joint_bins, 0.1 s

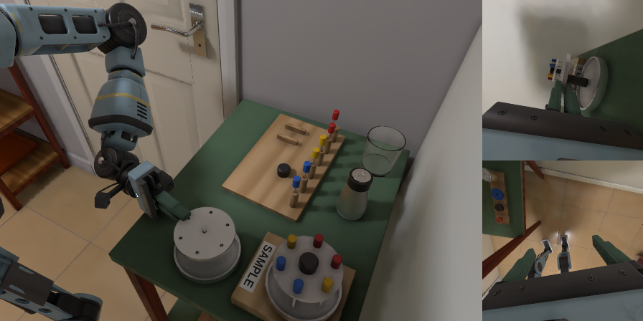R joints 20 -1 -15 114 0 -115 15, 359 -165 765, 0 0 -100, 0 -100 0, 110. L joints 79 58 -119 125 -75 -58 38, 412 150 919, 82 -58 3, 2 -2 -100, 7. Torso joints 463. Base. Camera 564 -220 1474, -8 68 -73, 99 10 -1

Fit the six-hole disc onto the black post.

128 128 128 128 128 128 128 255 128 129 128 129 128 128 127 0 128 128 128 128
